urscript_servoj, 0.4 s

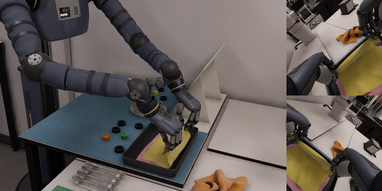R joints 54 22 -60 57 55 -47 11, 689 -132 91, -6 11 -99, 94 34 -2, 0, tips 16 42 124, 21 56 125, 3 51 125, -12 48 121, -27 51 109. L joints 44 6 -48 61 13 -60 44, 663 38 68, -2 -7 -100, -100 0 2, 0, tips 15 -35 123, 20 -49 125, 4 -48 124, -13 -47 122, -28 -49 109. Torso joints 770. Base. Camera 1119 -929 670, -51 76 -41, 82 57 2
servoj([0.9384, 0.3856, -1.0406, 0.9982, 0.9639, -0.8163, 0.1848]) # right
rq_move(255) # right
set_thumb([0.016, 0.042, 0.124]) # right
set_index([0.021, 0.056, 0.125]) # right
set_middle([0.003, 0.051, 0.125]) # right
set_ring([-0.012, 0.048, 0.121]) # right
set_little([-0.027, 0.051, 0.109]) # right
servoj([0.7599, 0.1002, -0.8395, 1.0629, 0.2330, -1.0488, 0.7680]) # left
rq_move(255) # left
set_thumb([0.015, -0.035, 0.123]) # left
set_index([0.020, -0.049, 0.125]) # left
set_middle([0.004, -0.048, 0.124]) # left
set_ring([-0.013, -0.047, 0.122]) # left
set_little([-0.028, -0.049, 0.109]) # left
set_torso([0.770])
set_base([0.000, 0.000, 0.0000])

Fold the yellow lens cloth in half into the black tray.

servoj([0.9173, 0.4048, -1.0456, 1.0328, 0.9611, -0.8448, 0.2053]) # right
set_thumb([0.017, 0.052, 0.120]) # right
set_index([0.020, 0.052, 0.123]) # right
set_middle([0.004, 0.048, 0.124]) # right
set_ring([-0.013, 0.048, 0.121]) # right
set_little([-0.027, 0.050, 0.109]) # right
servoj([0.7617, 0.0916, -0.8329, 1.0379, 0.2600, -1.0542, 0.7506]) # left
set_thumb([0.016, -0.044, 0.120]) # left
set_index([0.020, -0.044, 0.123]) # left
set_middle([0.005, -0.047, 0.123]) # left
set_ring([-0.013, -0.048, 0.122]) # left
